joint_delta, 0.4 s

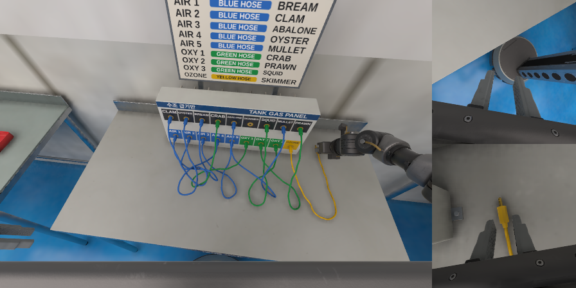R joints 47 47 -73 59 -31 -15 88, 623 -482 39, 48 0 -88, -3 -100 -1, 26. L joints 40 106 -85 118 -34 24 54, 222 491 233, 10 -54 -84, -75 -59 29, 30. Torso joints 922. Base. Head 0 54. Camera 123 0 788, 58 0 -81, 0 -100 0

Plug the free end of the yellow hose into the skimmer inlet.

R501457495415519533471500 E499501
